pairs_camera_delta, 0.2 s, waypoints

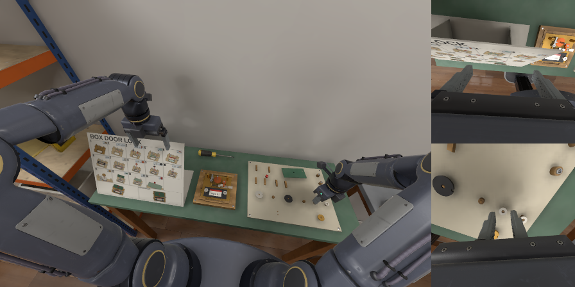R 449 243 696, 0 67 74, 93 -27 24, 27. L -234 4 587, 0 67 74, 99 11 -10, 110. Base. Camera 1590, 0 -67 -74

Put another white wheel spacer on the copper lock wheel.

R: position x=+0 y=+7 z=+7 | L: position x=+0 y=+0 z=+0 rotation rx=+0.1 ry=+0.0 rz=+0.0 | base forward=+0 left=+0 turn_left=+0.0
